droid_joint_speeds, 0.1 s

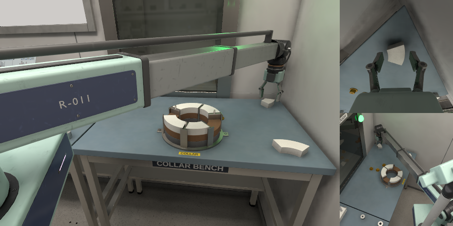R joints -30 87 295 295 0 -87 -4, 963 518 800, 0 0 -100, 55 -83 0, 66. Torso joints 585. Base. Camera 311 -239 1174, 18 88 -45, 97 -22 -4

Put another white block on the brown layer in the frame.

[0.00, -0.03, 0.002, 0.001, 0.00, 0.03, 0.00, 0.32, 0.000, 0.000, 0.000, 0.00]
